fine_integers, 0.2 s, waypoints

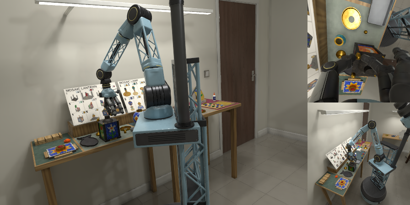R 411 -330 171, -6 6 -100, -69 72 9, 13, tips 0 -20 176, 30 103 172, 0 16 178, -30 103 172. Base. Camera 20 1085 502, 5 -98 -20, -100 -4 -9
41137,-32991,17060,11588,-28792,-1289,1301,0,-2025,17596,3034,10253,17203,0,1606,17787,-3034,10328,17190,0,0,0

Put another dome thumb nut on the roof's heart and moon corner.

41354,-33048,15553,11569,-28794,-1288,0,0,-1584,17461,3034,10219,17221,0,979,17579,-3034,10298,17207,27,-5,10
